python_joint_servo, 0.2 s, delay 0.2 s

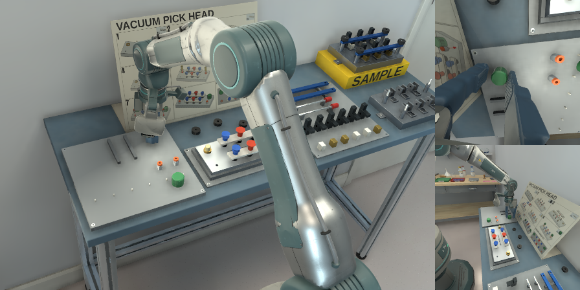R joints -2 40 85 1 55 -62, 654 28 22, 0 1 -100, -90 44 0, 37. Torso joints 104. Camera -151 403 824, 60 -44 -67, -51 -86 11
arm.servo_j([-0.042, 0.697, 1.482, 0.009, 0.957, -1.081])
arm.gripper.move(0.037)
torso.move(0.104)

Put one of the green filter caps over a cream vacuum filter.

arm.servo_j([-0.044, 0.697, 1.481, 0.002, 0.957, -1.075])
arm.gripper.move(0.023)
